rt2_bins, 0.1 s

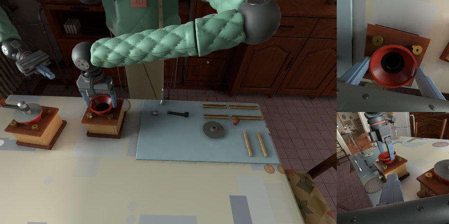R 332 -452 185, 72 65 -22, 67 -74 0, 0. L 490 -270 141, 0 -1 -100, -31 -95 1, 91. Base. Camera 1078 -175 716, -63 19 -75, 26 97 3

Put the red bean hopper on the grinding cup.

0 128 128 128 128 128 128 255 127 129 128 128 128 128 72 128 128 128
